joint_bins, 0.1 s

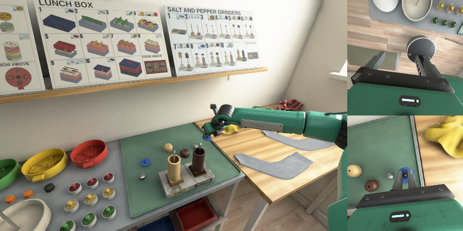R joints 101 69 -112 102 -107 54 40, 652 -439 80, 49 0 -87, 0 -100 0, 15. L joints 139 80 -98 128 123 -116 55, 335 382 336, 0 0 -100, 0 -100 0, 110. Torso joints 602. Base. Head -22 30. Camera 138 -34 568, 80 -32 -50, -37 -93 0

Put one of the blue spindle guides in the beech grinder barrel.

131 128 134 139 126 139 138 1 128 128 128 129 127 129 128 255 130 128 128 128 128 128
